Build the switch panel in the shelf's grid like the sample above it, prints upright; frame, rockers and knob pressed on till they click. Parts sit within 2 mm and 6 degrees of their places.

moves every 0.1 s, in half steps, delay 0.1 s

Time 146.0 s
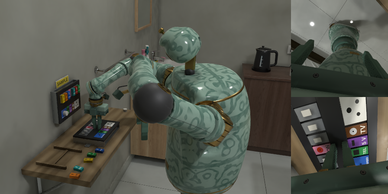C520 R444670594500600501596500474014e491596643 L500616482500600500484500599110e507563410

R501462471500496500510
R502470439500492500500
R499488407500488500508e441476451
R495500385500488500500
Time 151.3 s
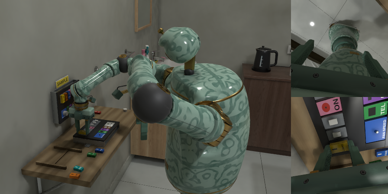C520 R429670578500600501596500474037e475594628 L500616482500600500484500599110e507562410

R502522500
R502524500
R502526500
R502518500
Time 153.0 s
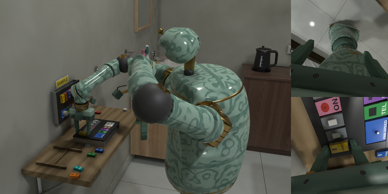C520 R429670577500600500596500474047e475594629 L500616482500600500484500599110e507563410

R514472486
R527476469502498500503
R548486447
R565496428
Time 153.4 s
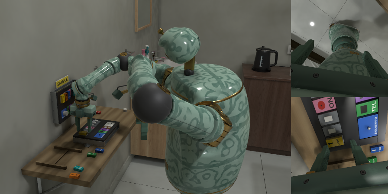C520 R432665574500600500597500474050e476591628 L500616482500600500484500599110e507563410

R574510419
R572522421
R559536438
R541546457
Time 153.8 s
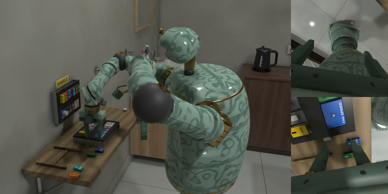C520 R446666558500600501597501475050e471590622 L500616482500600500484500599110e507563410

R522538476
R509524490
hold
hold
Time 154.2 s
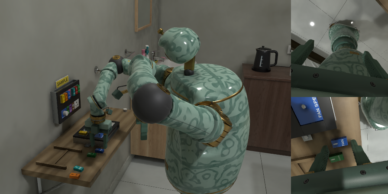C520 R452674552500600501597500474050e468593618 L500616482500600500484500599110e507563410

hold
R500508502
R502516502
R502520500
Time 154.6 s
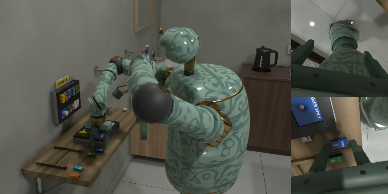C520 R452675553500600500597500475050e468594618 L500616482500600500484500599110e507563410

R502518500
R500514500
R500508500500502500476
hold
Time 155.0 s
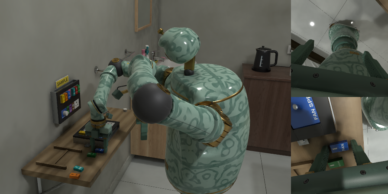C520 R452679552500600500597500474050e467596617 L500616482500600500484500599110e507563410

hold
hold
R500496500
R500482502
R501464504
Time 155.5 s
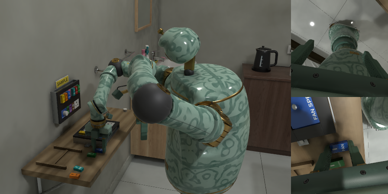C520 R452679552500600500596500474037e467597617 L500616482500600500484500599110e507563410

R494440515e515458520
R484426535
R468444566
R453470595
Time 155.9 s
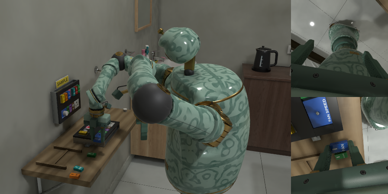C520 R449666558500600500597500474037e471589621 L500616482500600501484500599110e507563410

R445490610
R442496615
R448500604
R457502584
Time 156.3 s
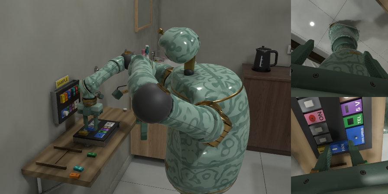C520 R438664581501600500596499474037e480591634 L500616482500600501484500599110e507563410

R474506553
R488510524
R497508507
hold
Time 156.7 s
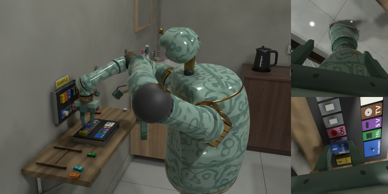C520 R433666590500600501596500474037e484593637 L500616482500600500484500599110e507563410

hold
hold
R500504500498500500500
R500510498
R500514500498498500500
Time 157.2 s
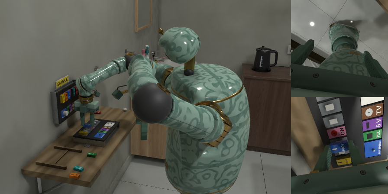C520 R433666590500600500596500474037e484594637 L500616482500600500484500599110e507563410

R500514500
R500514500
R502514500
R502520500
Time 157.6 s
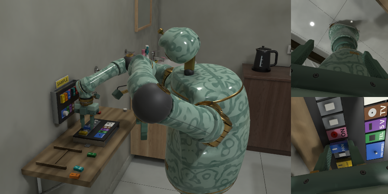C520 R433669590500600499597500475037e484595637 L500616482500600500484500599110e507563410

R500518500
R500522500
hold
R500516500
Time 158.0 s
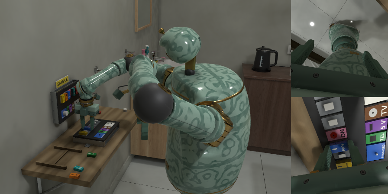C520 R433670590500600500597500475037e483596637 L500616482500600501484500599110e507563410

R500508500
R500502500
R500498500
hold
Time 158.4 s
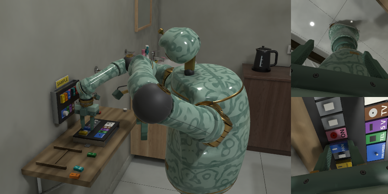C520 R433670590500600500597500474037e483596637 L500616482500600500484500599110e507563410

hold
R502498500500500500510
hold
hold
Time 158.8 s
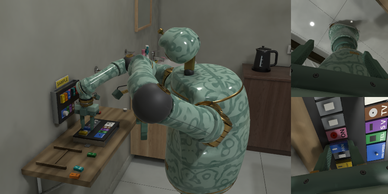C520 R433670590500600500597500475040e483596637 L500616482500600500484500599110e507563410

R500498500
R500496500
R500484500
R503472506e507486505
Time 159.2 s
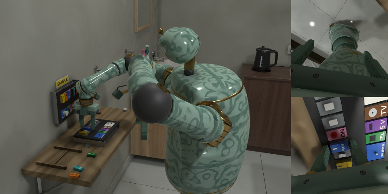C520 R433669590500600500597500475047e484595637 L500616482500600500484500599110e507563410

R514472522e523486518
R523480543500500500497e537494528
R538492571
R550498595
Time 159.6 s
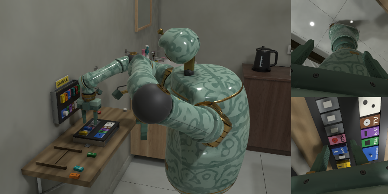C520 R436664596500600499597500475044e488593641 L499616482500600501484500599110e507563410

R559500610
R557498612
R559500612
R559502612502500500496
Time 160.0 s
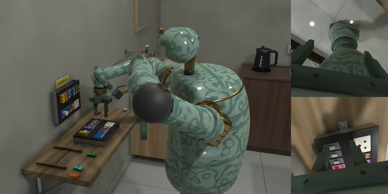C520 R447664619500600499597500474044e508598652 L500616482500600501484500599110e507563410

R559500614
R559500614e589532510
R559500614e580532505
R557502612e567530499
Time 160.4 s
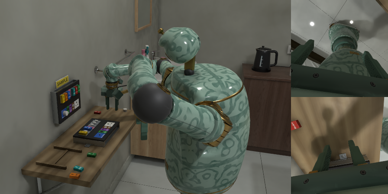C520 R460664643500600499597500474040e528604657 L500616482500600501484500599110e507563410

R557506612e556526497
R554512607502502500497
R545528588
R531540564
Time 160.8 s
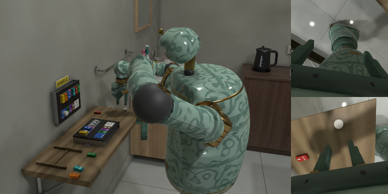C520 R471666666501600500596499474037e541610657 L500616482500600501484500599110e507563410

R518538536
R506524513
R500512502
hold
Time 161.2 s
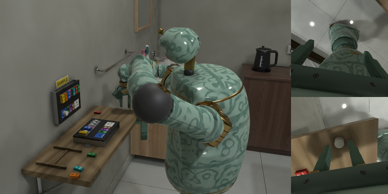C520 R474673673501600500596499474037e544612656 L500616482500600500484500599110e507563410

hold
hold
R502508500
R502516500e502512498
R500522502502500500500
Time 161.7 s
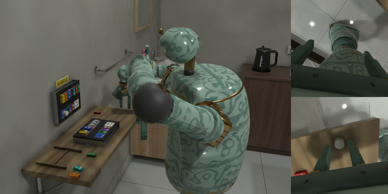C520 R475675672501600500596499474037e543612656 L500616482500600500484500599110e507563410

R500522500
R500514500
R500506500500500500475
hold
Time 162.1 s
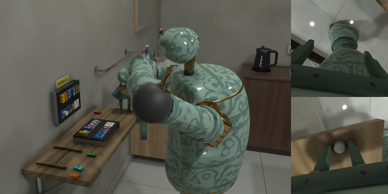C520 R474679673501600501596499474037e543613656 L500616482500600500484500599110e507563410

hold
R502500500
R502498500
R502486500
R499468496
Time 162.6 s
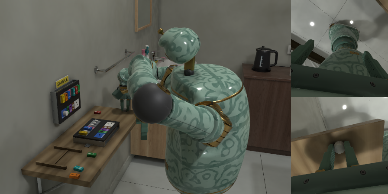C520 R474678673501600501596499474023e543613656 L500616482500600500484500599110e507563410

R498446486
R493432471
R486442441e496486503
R477462413e484492503
